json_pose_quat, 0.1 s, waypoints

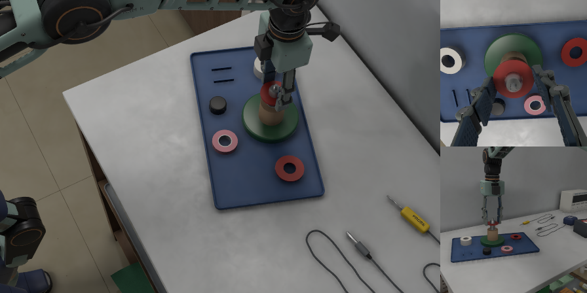R 700 0 119, 0 0 -100, 0 -100 0, 55. Camera 320 -605 1143, 20 44 -87, 93 -36 3
{"arm": {"position": [0.700, 0.000, 0.119], "rotation": [0.001, 1.000, 0.000, 0.002], "gripper": 0.055}}

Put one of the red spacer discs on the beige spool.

{"arm": {"position": [0.700, 0.000, 0.106], "rotation": [0.002, 1.000, 0.008, 0.001], "gripper": 0.045}}
